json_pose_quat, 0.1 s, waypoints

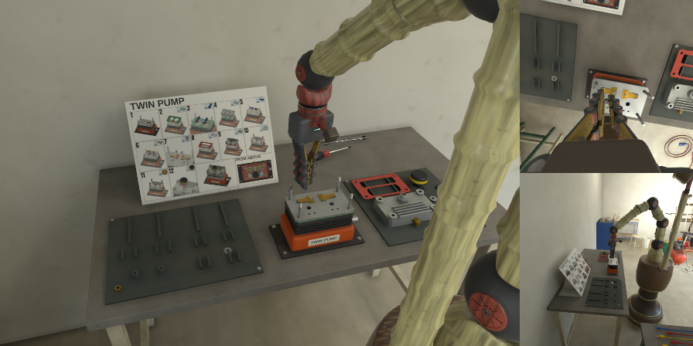R 502 183 986, 0 1 -100, 32 -95 -1, 8. Base. Camera -275 417 1582, 80 -12 -59, -15 -99 0
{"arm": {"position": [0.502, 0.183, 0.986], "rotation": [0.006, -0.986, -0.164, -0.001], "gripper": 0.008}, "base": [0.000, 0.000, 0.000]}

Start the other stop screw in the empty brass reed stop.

{"arm": {"position": [0.509, 0.158, 0.981], "rotation": [0.004, -0.989, -0.146, 0.001], "gripper": 0.005}}
